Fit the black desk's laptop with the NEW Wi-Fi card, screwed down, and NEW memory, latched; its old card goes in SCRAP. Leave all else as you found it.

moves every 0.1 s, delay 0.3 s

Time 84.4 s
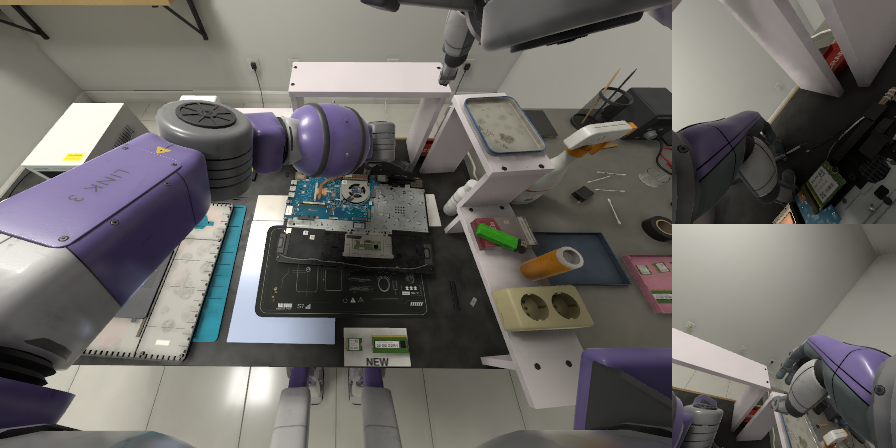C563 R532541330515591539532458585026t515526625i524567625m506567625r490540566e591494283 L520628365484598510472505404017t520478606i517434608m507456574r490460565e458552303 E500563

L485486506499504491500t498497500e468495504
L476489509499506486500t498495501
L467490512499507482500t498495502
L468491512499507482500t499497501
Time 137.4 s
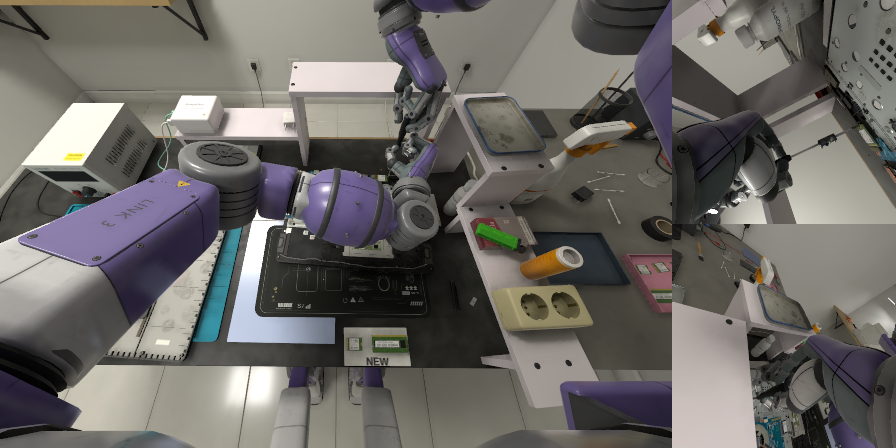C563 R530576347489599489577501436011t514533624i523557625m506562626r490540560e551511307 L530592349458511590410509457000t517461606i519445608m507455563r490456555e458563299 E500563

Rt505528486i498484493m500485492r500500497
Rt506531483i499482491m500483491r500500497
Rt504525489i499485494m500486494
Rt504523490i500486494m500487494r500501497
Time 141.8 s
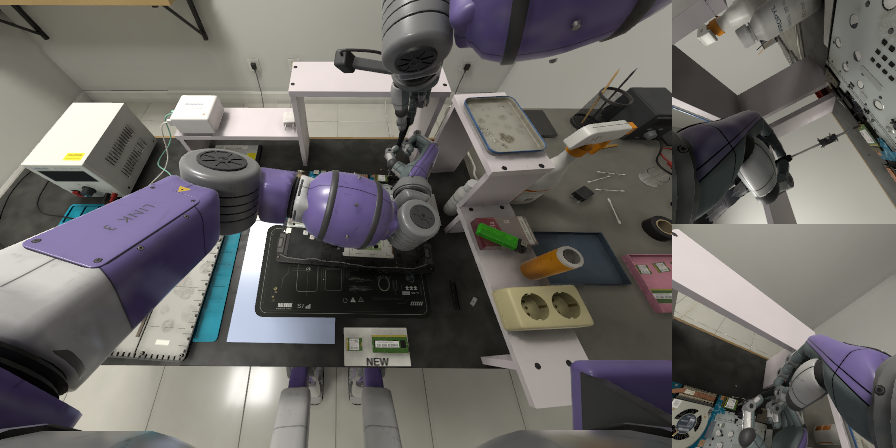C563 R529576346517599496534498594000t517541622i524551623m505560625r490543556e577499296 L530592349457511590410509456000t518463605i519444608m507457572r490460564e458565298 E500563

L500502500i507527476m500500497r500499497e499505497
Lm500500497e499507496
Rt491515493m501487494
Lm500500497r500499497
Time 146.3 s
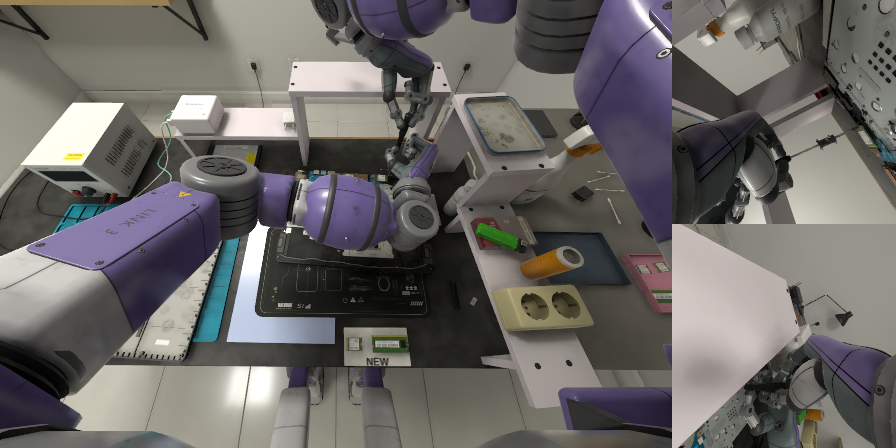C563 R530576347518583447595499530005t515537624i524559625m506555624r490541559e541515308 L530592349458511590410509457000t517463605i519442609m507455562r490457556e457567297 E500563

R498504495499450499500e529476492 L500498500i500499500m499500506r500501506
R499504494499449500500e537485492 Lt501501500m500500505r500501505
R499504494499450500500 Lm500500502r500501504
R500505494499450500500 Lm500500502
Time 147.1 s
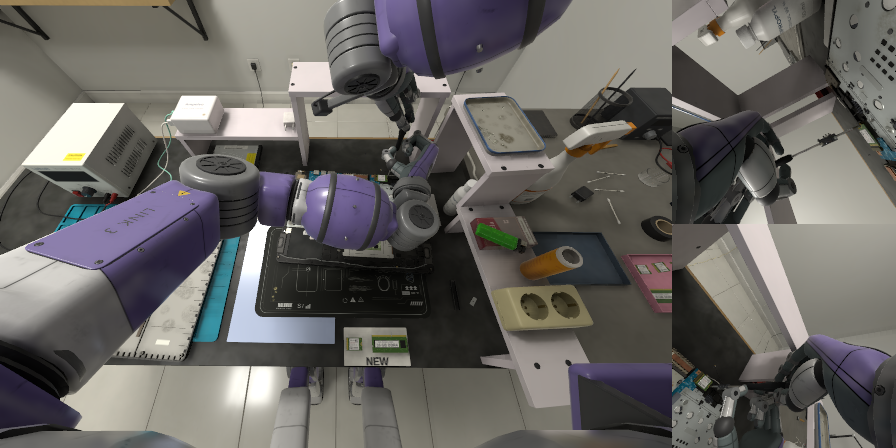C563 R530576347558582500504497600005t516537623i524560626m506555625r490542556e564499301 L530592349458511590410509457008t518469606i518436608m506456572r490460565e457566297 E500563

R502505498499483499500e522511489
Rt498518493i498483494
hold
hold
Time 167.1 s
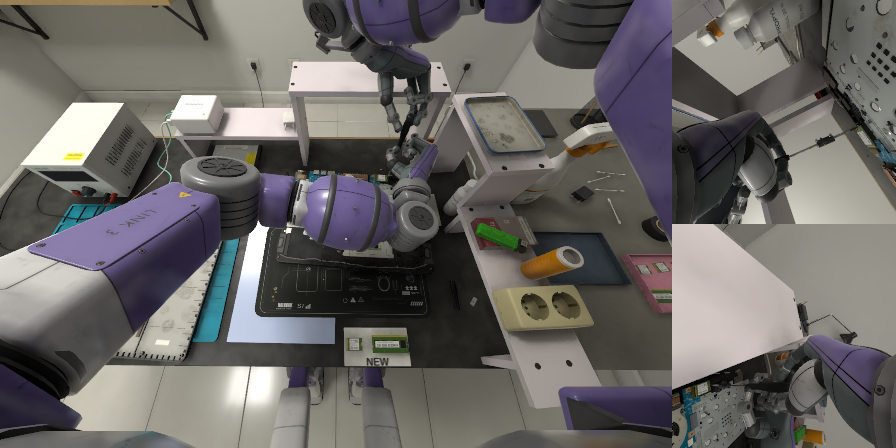C563 R530576347527583450589499546021t515529625i523564625m506565625r490540566e546514307 L530593349458511590410509457000t517460606i518443608m507456563r490457556e457567297 E500563

hold
hold
R500501500
hold
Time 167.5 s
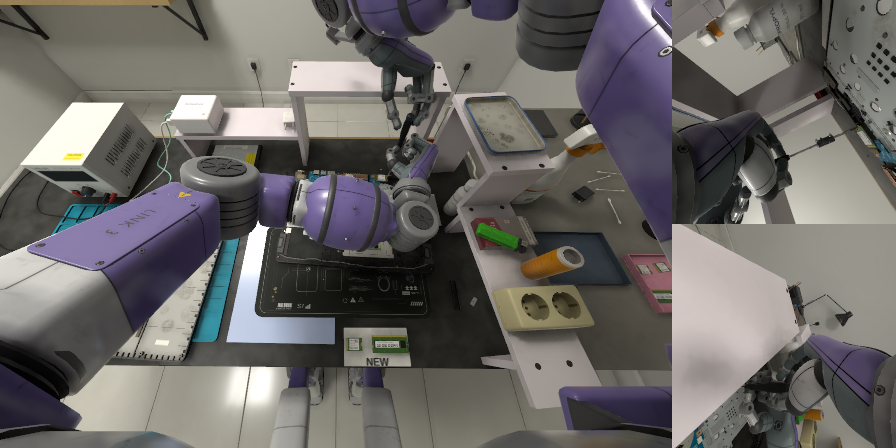C563 R530576347517583446596499529021t515529625i523564625m506565625r490540566e541514307 L530592348458511590410509457000t517460606i518443608m507456563r490457556e457567297 E500563

Rt500501500
Rt500506500i501496500m500496500
hold
R500500500t500506500i500495500m500496500
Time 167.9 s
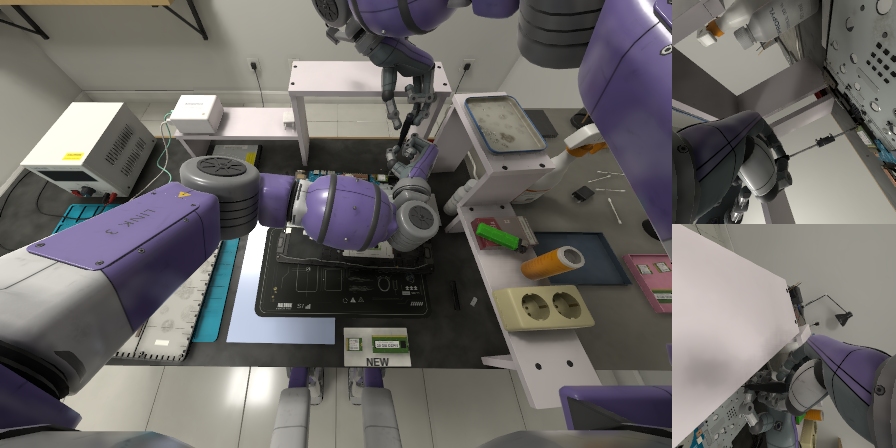C563 R530576347517583447596499529021t515529625i523564625m506565625r490540566e541514307 L530592349458511590410509457000t517460606i518443608m507456563r490457556e457567297 E500563

Rt500504500i500495500m500496500
Ri500499500m500496500
Rt500506498i499497499m500498499
Rt501514494i498494497m500495497r500500497
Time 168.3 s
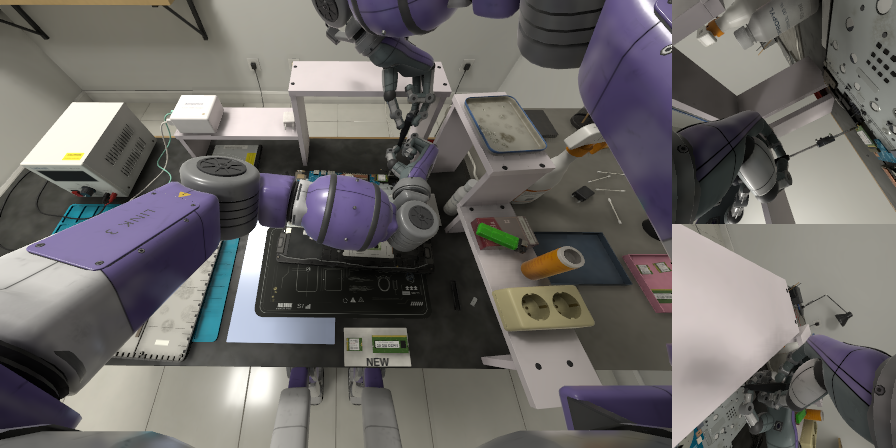C563 R530576347517583447596499530011t515535625i524560626m506561625r490540566e541514307 L530592349458511590410509457000t517460606i518444608m507456563r490457556e457567297 E500563

Rt502520492i498490496m500493496
Rt501515494i499492497m500494497r500500497
Rt501514495r500500497
Rr500500497
Rr500500497 Lt505475481i507527476m500499500r500499499
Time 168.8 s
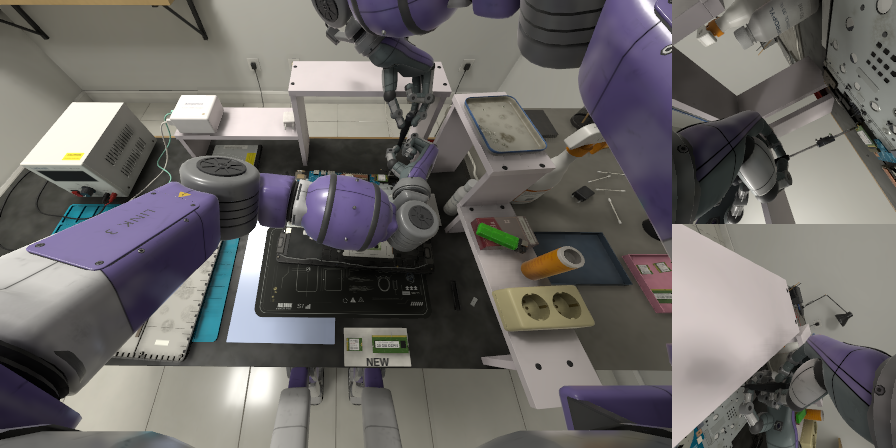C563 R530576347517583446596499530008t515537624i524560625m506559625r490540564e541514307 L530592349458511590410509457000t517460606i518443608m507456563r490457556e457567297 E500563

hold
Rr500501497
hold
hold
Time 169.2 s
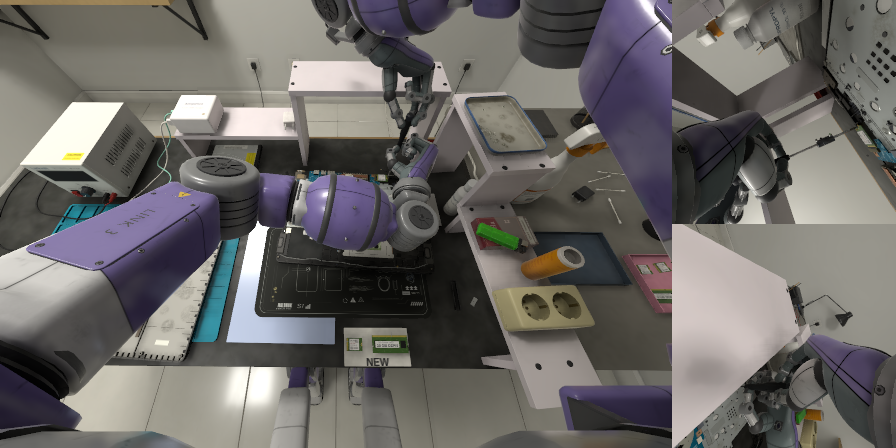C563 R530576347517583447596499530007t515537624i524559625m506559625r490540560e541514307 L530592349458511590410509457000t517460606i518443608m507456563r490457556e457567297 E500563

R500501500r500501498 Lt504481487i505521484
R500503500 Lt501494497i501507496
R500503500 Lt500501500i500499500
R500503500500499500500t502515494i498492497m499494497r499501499 Lt500501500
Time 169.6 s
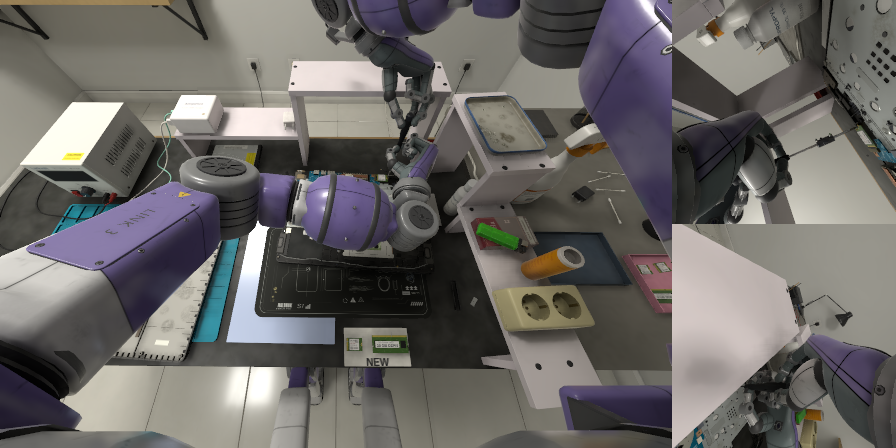C563 R530576347517583447596499530007t515537624i524559625m506559625r490541557e541514307 L530592349458511590410509457000t517460606i519443608m507455563r490456555e457567297 E500563

R499503500500490500500t503518494i498490497m499493497 L500501501t500502500i500498500
R498503499500479500500t503520493m500492497 Lt501502500i500498500
R497503497499467500500t503521492i498489496 L500498501t500507500i499494500m500501502r500501502
R497503496499458500500t503520492i498488496m500491496e521475494 L500496501t500507500i499494499m500501506r500501505
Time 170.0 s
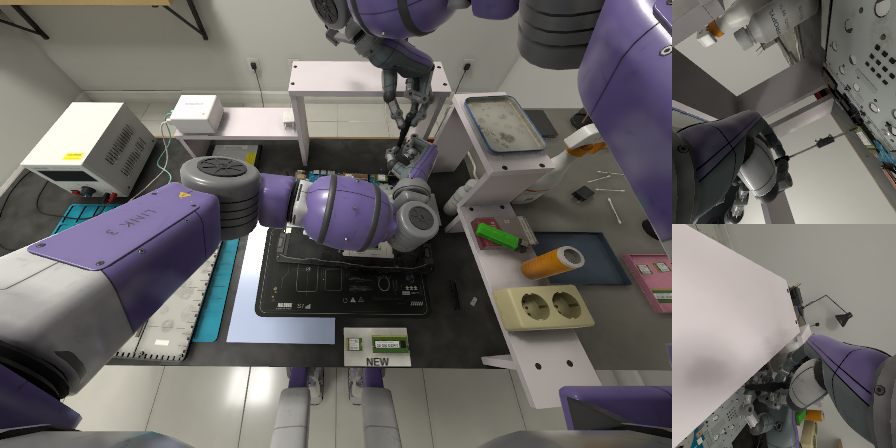C563 R530576347519583447595499531007t515537624i524559625m506559624r490542556e541514307 L530593348458511590410509457000t517462606i518442608m507455563r490456555e457567297 E500563

R497504495499453500500e526474492 L500496500i499497499m500502507r500501505
R498504494499452500500e534483492 Lm500501507r500501505
R499504494499452500500e539489491 Li500501500m499500505r500501505
R500504494499453500500e540489488 Lr500501504
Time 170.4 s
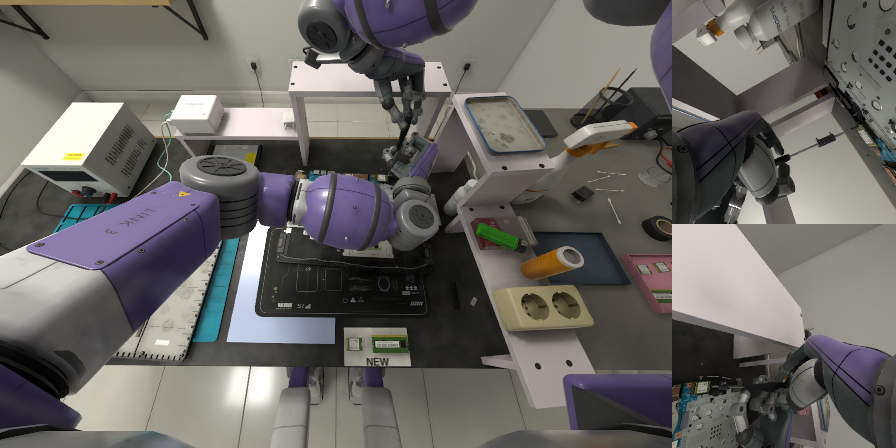C563 R530576347543582464567498575006t515538624i524560625m506559625r489543555e547507306 L530592349457511590410509457007t517468606i518436608m507456567r490458559e457567297 E500563

R501504494499452499500e548495485 Lm500499502r500501503
R502504493499452499500e557507482 Lr500501502
R503504494499452500500e564515476
R504505495499452500500e568522468
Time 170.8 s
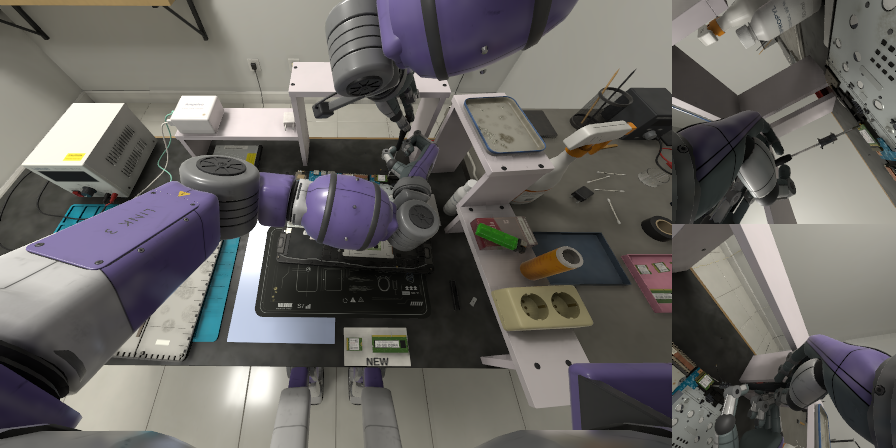C563 R530576346558582501502498600006t515538624i524559625m506559624r489543555e562500301 L530592349458511590410509457008t517470606i518436608m506457573r490459564e457567297 E500563

R505505495499451499500e565523461
R506505496499453499500e552521460
R506505497498455499500e537507464
R506506498498457499500e518485474 L500501501
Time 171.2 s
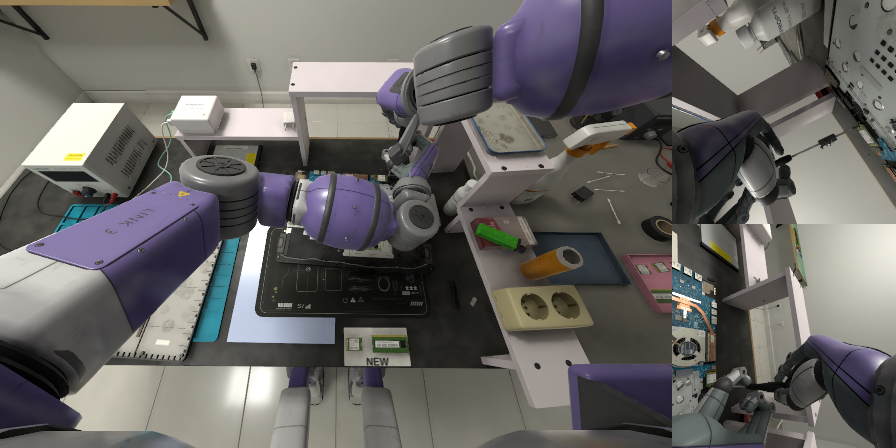C563 R530576346544581539436498576006t515538624i524559625m506559624r489543555e588504291 L530592349458511590410509457008t517470606i518436608m507456574r490460566e457567297 E500563

R505505500500467500500
R504504502500482501500
R502504501499490500500e493485501
R502504501499492499500e494491502
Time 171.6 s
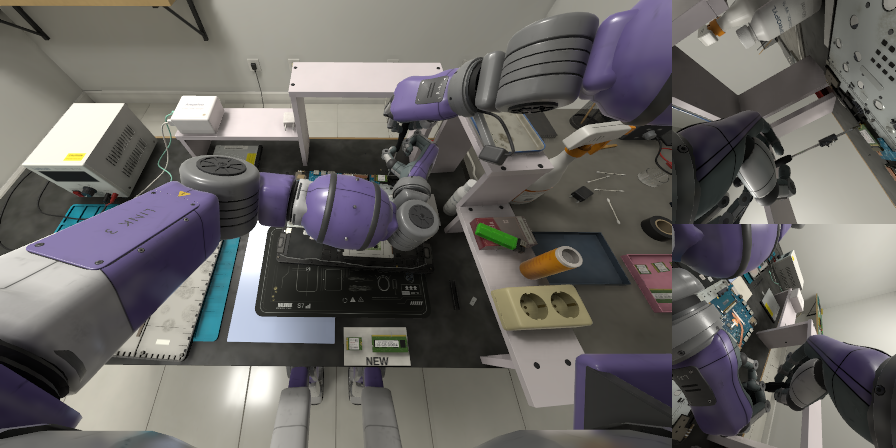C563 R531577345513581557402501522006t515538624i524559625m506558624r489543555e604506277 L530592349458511590410509457008t517470606i518436608m507456574r490460566e457567297 E500563

R503504501499492499500e499500501
R503504501500492499500
R502504502500492500500
R502504501499492500500t504520492i497487495
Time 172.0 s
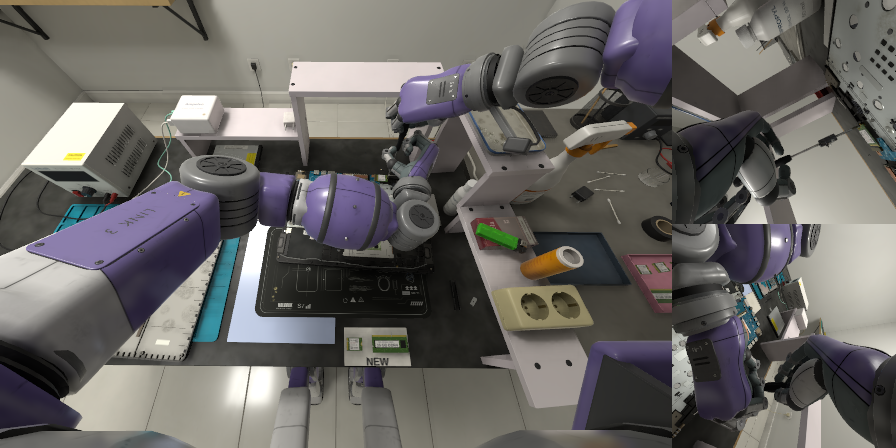C563 R531576345504581559400500507006t515538624i524559625m506559624r489543555e601498275 L530592349458511590410509457008t517470606i518436608m507456574r490460566e457567297 E500563

R503504500499491500500
R502504500499491499500
R502504500500491499500
R502505501500485499500
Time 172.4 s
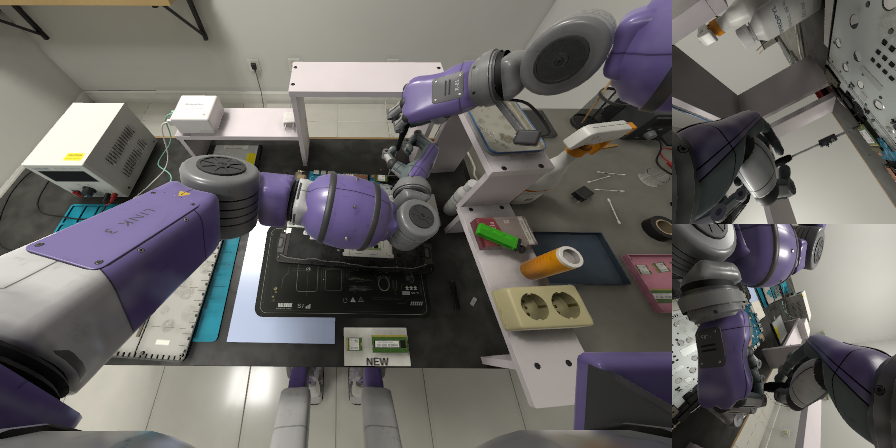C563 R531576346496581559400500494006t515538624i524559625m506559624r489543555e606506274 L530592349458511590410509457008t517470606i518436608m507456574r490460566e457567297 E500563

R504505502499474499500
R505505502499466499500
R504505503499460500500
R503504504499456499500e471512535
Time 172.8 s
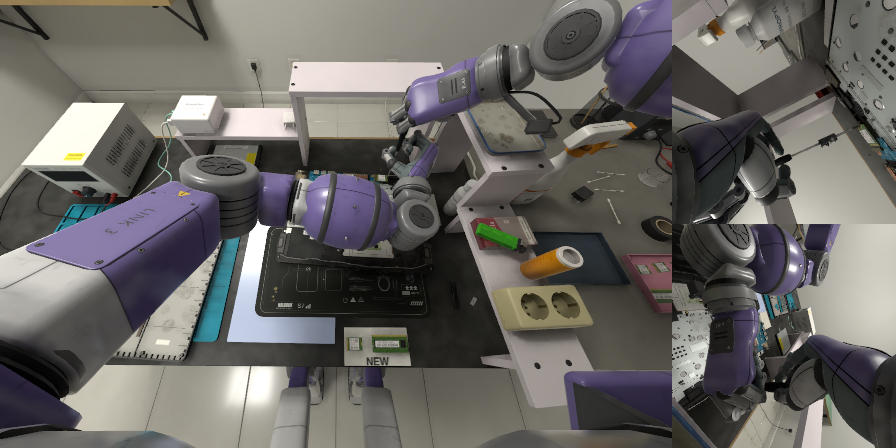C563 R532576346486581557403501474006t515538624i524559625m506558624r489543555e608515274 L530592349458511590410509457008t517470606i518436608m507456574r490460566e457567297 E500563

R502504505500452499500e460513542
R501504506500453499500e452519543
R500504504499461499500
R499504502499472499500
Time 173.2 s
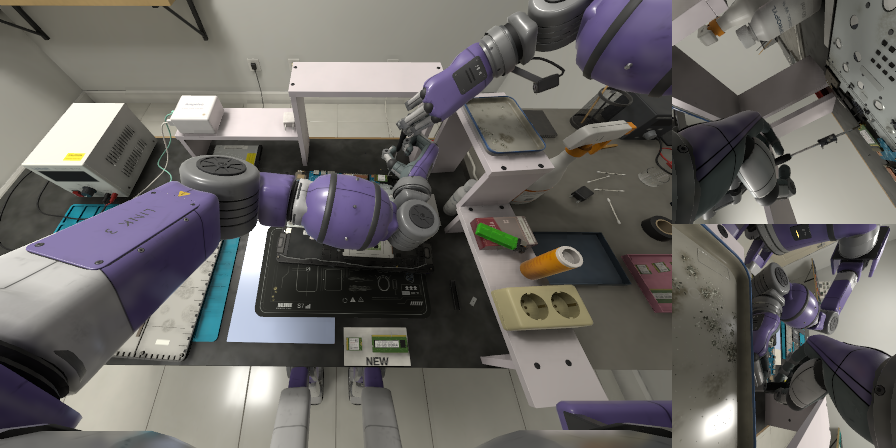C563 R532576346457581539436502423006t516538624i524559625m506558624r489543555e602523283 L530592349457511590410509457008t517470606i518436608m507456574r490460566e457567297 E500563

R500503501500483499500
hold
hold
hold
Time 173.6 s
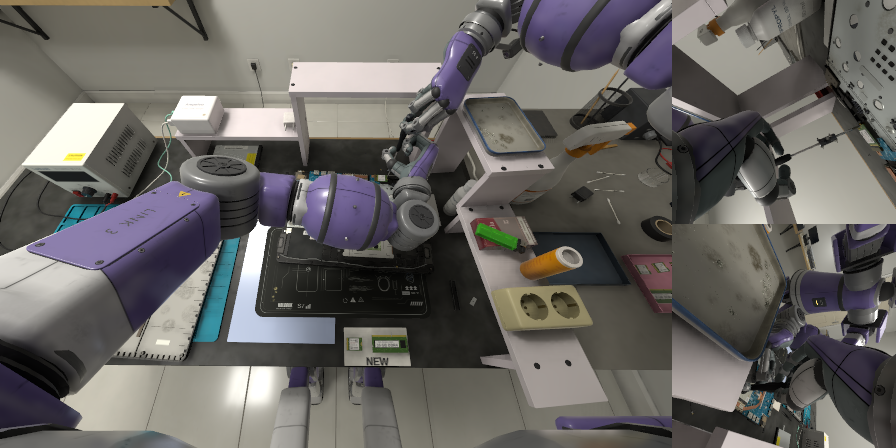C563 R532577347443581512482502402006t515538624i524559625m506558624r489543555e584528297 L530592349457511590410509456008t517470606i518436608m507456574r490460566e457567297 E500563

hold
hold
R499504501 Lt501496500i501505500
hold
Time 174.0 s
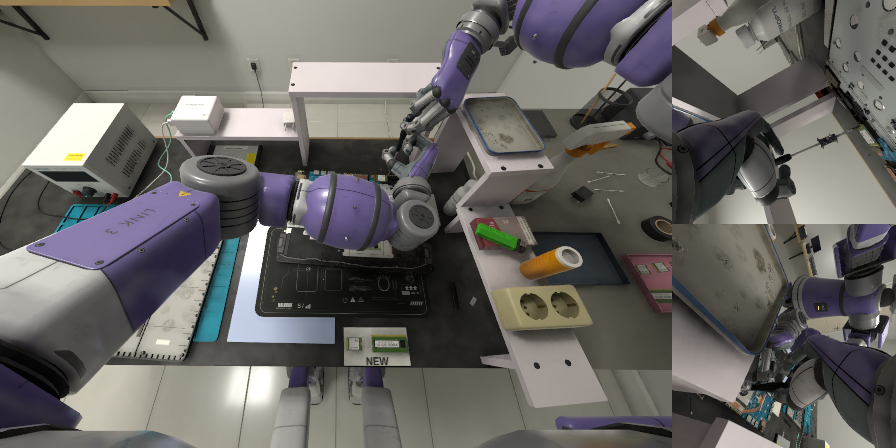C563 R532577347443582511484502401006t515538624i524559625m506558624r489543555e582528299 L530592349457511590410509457008t517470606i518436608m507456574r490460566e457567297 E500563

Li500505500
R499504500 Lt500498500i500505500
L500502500t500498500i501505500
L500503500t500498500i500499500
